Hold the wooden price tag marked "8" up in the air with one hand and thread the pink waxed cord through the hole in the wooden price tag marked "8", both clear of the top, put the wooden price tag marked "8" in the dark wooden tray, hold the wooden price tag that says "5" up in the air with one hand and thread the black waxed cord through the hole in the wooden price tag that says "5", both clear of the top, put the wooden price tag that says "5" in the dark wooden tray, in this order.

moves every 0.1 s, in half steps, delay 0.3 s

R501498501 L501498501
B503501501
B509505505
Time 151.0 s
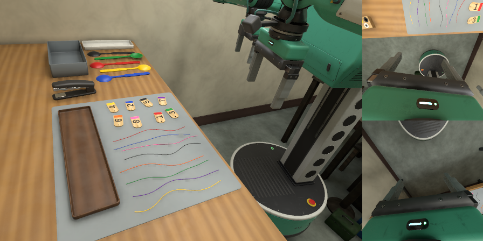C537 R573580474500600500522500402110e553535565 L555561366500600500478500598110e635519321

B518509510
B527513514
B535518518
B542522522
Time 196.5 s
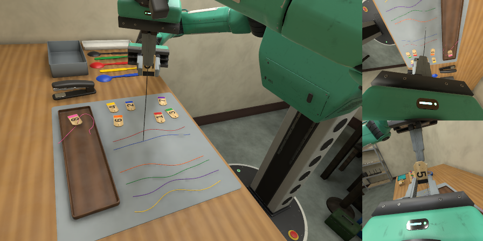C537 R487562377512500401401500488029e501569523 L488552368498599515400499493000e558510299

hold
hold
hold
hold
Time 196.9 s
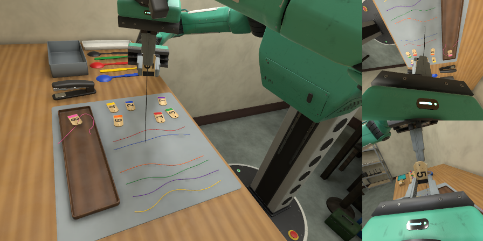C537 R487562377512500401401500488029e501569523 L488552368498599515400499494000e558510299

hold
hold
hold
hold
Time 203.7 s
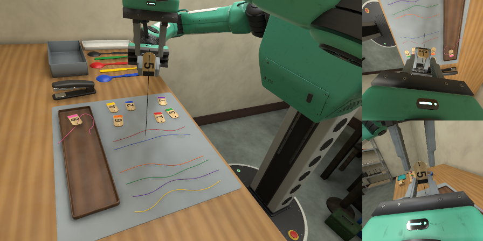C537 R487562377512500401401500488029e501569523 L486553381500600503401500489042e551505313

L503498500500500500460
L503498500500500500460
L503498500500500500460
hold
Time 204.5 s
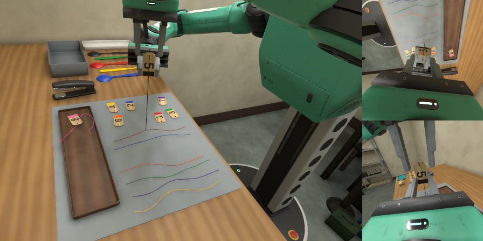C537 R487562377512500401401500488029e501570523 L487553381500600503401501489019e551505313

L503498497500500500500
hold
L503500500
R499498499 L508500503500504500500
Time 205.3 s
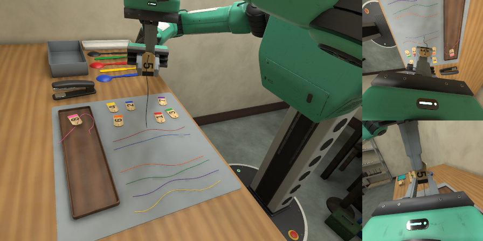C537 R486562377512500401401500488029e501570523 L487553382500600503400500491000e551505313

R480498496e496510490 L533504521499520499500
R480496496e495508488 L533504521499520499500
R479498498 L532502520499520501500
R480498496 L533502521499520501500
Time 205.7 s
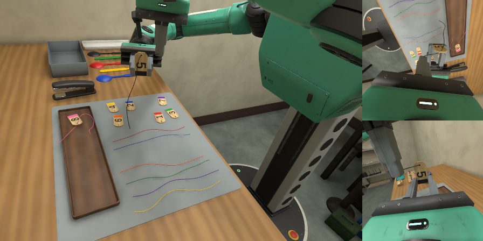C537 R482562377512500401401500488029e501572521 L493554386499600502400499504000e551505313

R480498496 L532502520497518500500
R483496496 L526504517499516499500
R489498497 L519502512500512500500
R496498498 L512500505500506500500
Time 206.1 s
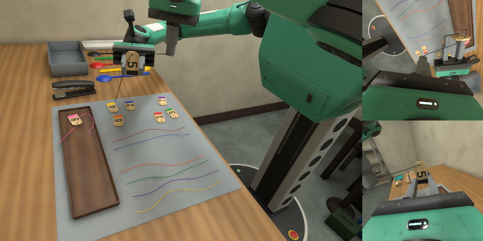C537 R476562376512500401401500488029e500573518 L500555392500600500402500521000e551505314

L507498502500502500516
hold
hold
hold
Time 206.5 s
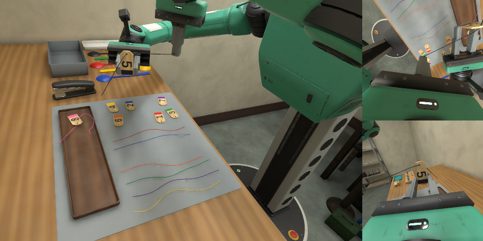C537 R474562376512500401401500488029e499574517 L503555394500600500404500527013e551505314

hold
hold
hold
hold
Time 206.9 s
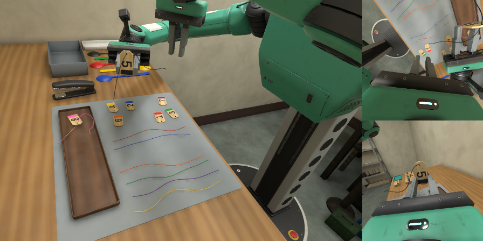C537 R474562376512500401401500488029e499574518 L503555394500600500404500526016e551506314

hold
hold
hold
hold
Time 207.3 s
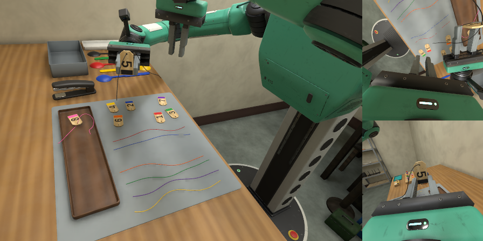C537 R474562376512500401401500488029e499574518 L503555394500600500404500526016e550506314

hold
hold
hold
hold
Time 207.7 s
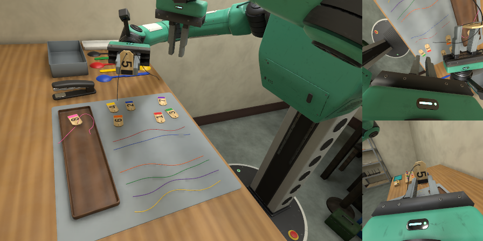C537 R474562376512500401401500488029e499574518 L503555394500600500404500526016e550506314

hold
hold
hold
hold
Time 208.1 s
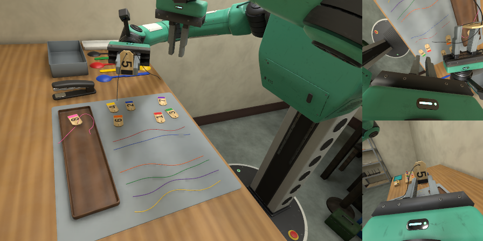C537 R474562376512500401401500488029e499574518 L503555394500600500404500526016e551506314

R499502487508498503500 L512500486500504500500
R496506474515496505500 L521500473500506500500
R492510459524492508500 L532502458500510500500e522500459
R488514451531490513500 L541504450500514500500
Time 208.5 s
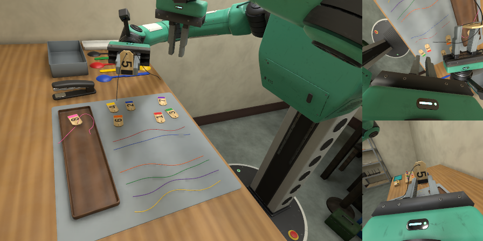C537 R474563376512500401401499488029e499574518 L503556393500600500404500527016e551506314

R486516448533490513500 L544504447500514500500
R486516448533492513500 L542504445500514500500
R484514450533492513500 L542504445500514500500
R485514451533490513500 L545506446500514500500
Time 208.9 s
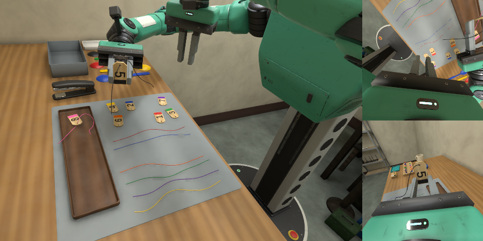C537 R471566365519523405402494480029e489562506 L511557383500600500407500536016e557506302

R485514451533490513500 L545506446500516500500
R484514450533490513500 L542504445500516500500
R484514450533490513500e478450410 L542504445499514499500e545508451
R485514451533490513500 L545504446499514499500
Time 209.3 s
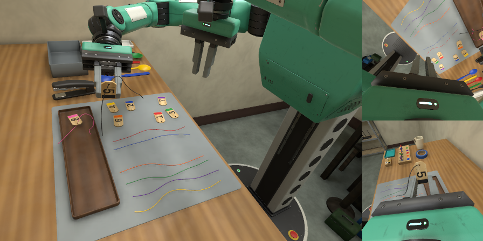C537 R467570354522548415405491470029e482551490 L520558371499600500412499547016e566509290

R484512452532490514500 L545504446500514500500
R484512452532490514500 L542506448500514500500
R484512452532492514500 L533504459500512500500
R483512454532492514500 L524502473499508499500
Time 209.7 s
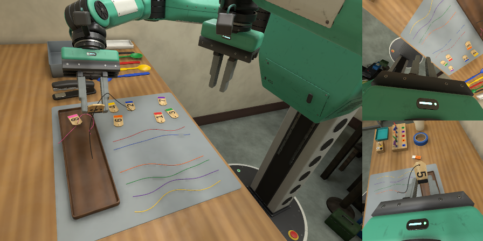C537 R463573342523570432409491460029e478541470 L530560359499600500417500556016e577511279

R482514457533490513500 L513500485499504499500
R481518461533490513500
R482528468531490513500
R481542479531490513500
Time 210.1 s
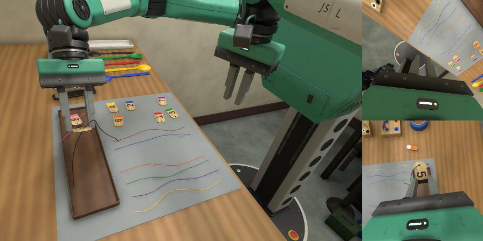C537 R459577332519586453413493451029e480533446 L535560352500600500421500562016e583514274

R480558499528492513500e530508419
R482572516524492511500e521520449
R484578530519494509500e510530472 L501498504
R488578540514496506500e499534493
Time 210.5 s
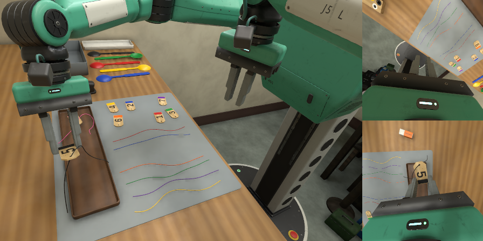C537 R454586327513596476417497444029e487532426 L535560351500600500421500562016e583514274

R488566549510496505500 Le501500499
R490552555507498502500
R493540558
R493538561
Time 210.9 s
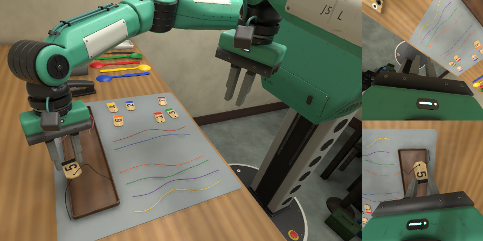C537 R451603335509599488420500440029e487537426 L535561352500600500421500562016e584514274

R491530562
R494528559
R498520545
R499512528
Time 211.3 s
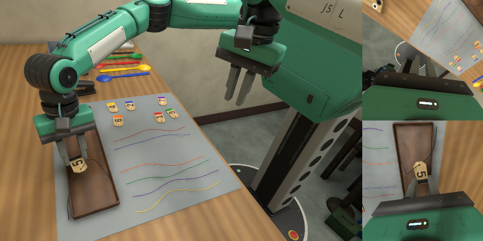C537 R449611346508599489420500440029e483539434 L535560352500600500421500562016e584513274

R501504513
R501500504
R501498501
hold
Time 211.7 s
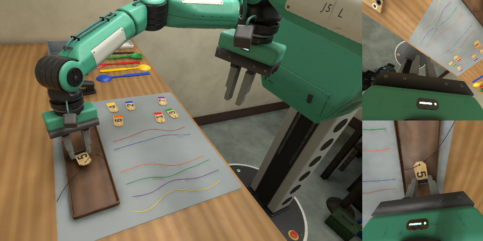C537 R448615354509599489420501440029e481541444 L535560352500600500421500562016e584513274

hold
hold
hold
R501498504 L501498504
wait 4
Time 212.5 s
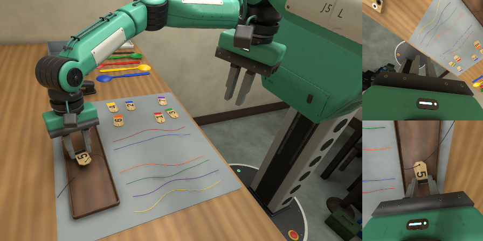C537 R447615355509599489420501440029e480541445 L535560352500600500421500562016e583513274

hold
hold
hold
R503502500
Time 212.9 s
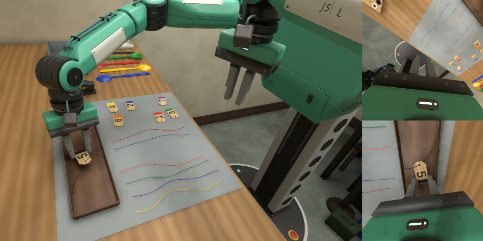C537 R447615355509599489420501440029e480541445 L535560352500600500421500562016e583513274

R503508500500498503500
R503510500
R504510502
R504508502
R501504501
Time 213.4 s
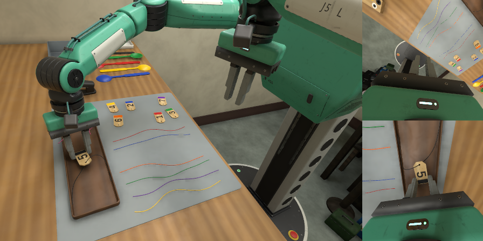C537 R448617355508599489420500439029e481542444 L535560352500600500421500562016e583513274

R501500501
R501498501500500500510
R501498501500500500508
hold
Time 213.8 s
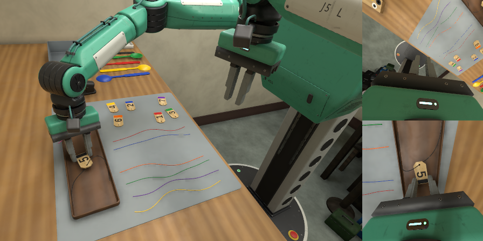C537 R448619355508599489420500439029e481543444 L535560352500600500421500562016e583513274

hold
hold
hold
R501482504
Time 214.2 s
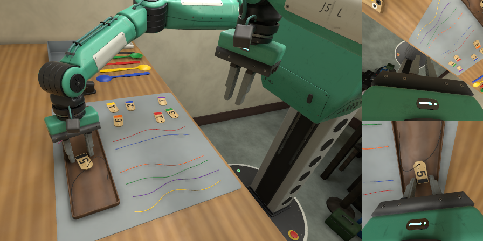C537 R448619354508599489420500439037e481543444 L535560352500600500421500562016e583513274

R500464508
R499444517
R503432524
R519426539e493456546
R536428554e494450565
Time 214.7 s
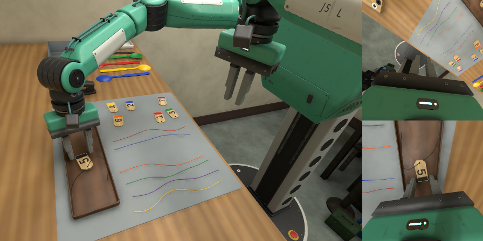C537 R447614356508599490420500439037e480540447 L535560352500600500421500562016e583513274

R545430565
R549434566
R548436565
R548438562
